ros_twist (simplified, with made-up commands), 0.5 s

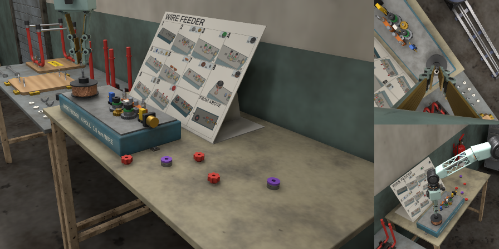R 795 599 1037, 0 0 -100, -70 71 0, 14. Base. Camera 309 -644 1308, 57 73 -38, 79 -61 1

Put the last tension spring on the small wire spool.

twist: {linear: {x: 0.000, y: 0.000, z: -0.031}, angular: {x: 0.00, y: 0.00, z: 0.00}}
gripper: {position: 0.000}
cmd_vel: {linear: {x: 0.000, y: 0.000}, angular: {z: 0.000}}
